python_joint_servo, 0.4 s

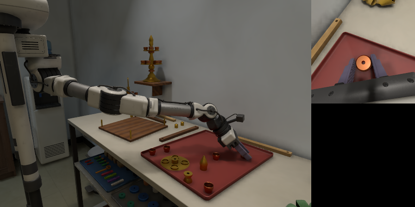R joints 72 80 -93 45 55 -44 -136, 778 -643 20, 41 -58 -71, -82 -57 0, 38. Torso joints 602. Base. Camera 58 -953 387, 63 75 -22, 77 -64 -1
arm.servo_j([1.252, 1.398, -1.625, 0.785, 0.964, -0.760, -2.376])
arm.gripper.move(0.038)
torso.move(0.602)
base.move(0.000, 0.000, 0.000)

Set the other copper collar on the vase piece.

arm.servo_j([1.287, 1.464, -1.640, 0.867, 1.003, -0.811, -2.357])
arm.gripper.move(0.027)
